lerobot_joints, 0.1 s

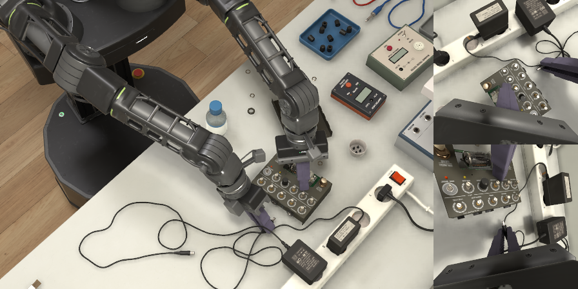R joints -5 78 27 39 -49 46 -78, 785 32 30, 45 23 -86, 83 24 50, 10. L joints -15 68 -32 44 14 56 -33, 757 160 55, 28 -6 -96, -48 -87 -9, 0. Torso joints 548. Camera 1241 -364 1443, -43 26 -87, 55 83 -2
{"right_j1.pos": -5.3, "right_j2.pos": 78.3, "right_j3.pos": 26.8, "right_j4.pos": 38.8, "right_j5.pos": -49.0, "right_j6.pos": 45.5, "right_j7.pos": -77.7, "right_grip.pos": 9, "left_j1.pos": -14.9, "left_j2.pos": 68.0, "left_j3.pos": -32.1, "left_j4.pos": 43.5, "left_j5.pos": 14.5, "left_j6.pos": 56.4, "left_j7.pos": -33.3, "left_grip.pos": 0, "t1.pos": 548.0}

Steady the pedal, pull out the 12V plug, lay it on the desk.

{"right_j1.pos": -5.5, "right_j2.pos": 78.7, "right_j3.pos": 27.1, "right_j4.pos": 37.7, "right_j5.pos": -48.8, "right_j6.pos": 46.4, "right_j7.pos": -78.8, "right_grip.pos": 0, "left_j1.pos": -14.1, "left_j2.pos": 70.2, "left_j3.pos": -31.9, "left_j4.pos": 43.1, "left_j5.pos": 14.4, "left_j6.pos": 56.2, "left_j7.pos": -33.4, "left_grip.pos": 0, "t1.pos": 546.6}
